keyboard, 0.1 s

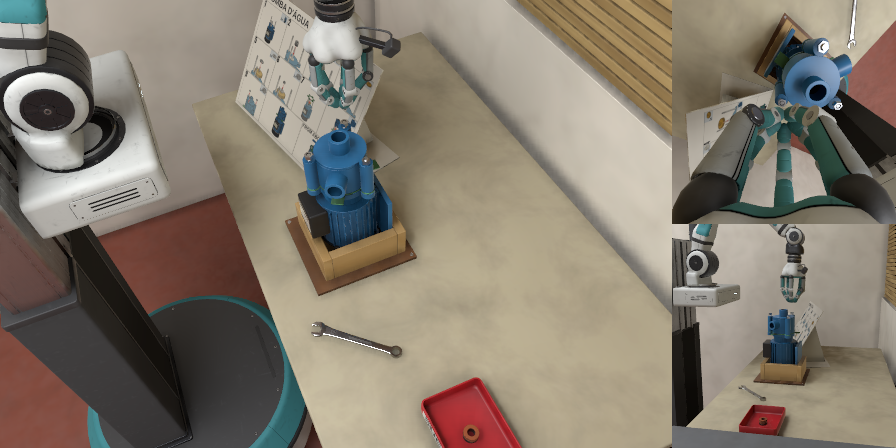R -44 644 781, -1 100 -7, -100 -1 -4, 9, tips 0 -12 147, 11 -4 147, 7 10 147, -7 10 147, -11 -4 147. Base. Camera 973, -6 78 62, 100 8 0

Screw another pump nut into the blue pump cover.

> f14 q3 x3
